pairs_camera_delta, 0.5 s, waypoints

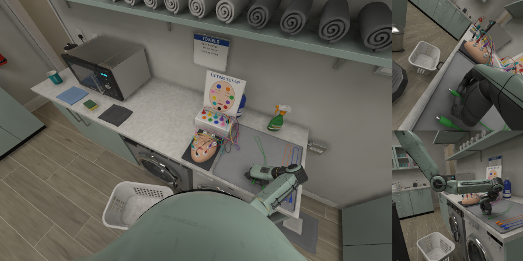R 327 287 912, 4 59 81, -84 -42 34, 0, tips 22 43 128, 25 69 130, 8 52 82, -13 48 73. Base. Camera 912, 0 -61 -80

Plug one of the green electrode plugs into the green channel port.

position x=+1 y=-9 z=-11 grip=+1 thumb thumb_x=+1 thumb_y=+3 thumb_z=-1 index index_x=+0 index_y=-3 index_z=-1 middle middle_x=+0 middle_y=+1 middle_z=-5 ring ring_x=+0 ring_y=+2 ring_z=-4 | base forward=+0 left=+0 turn_left=+0.0
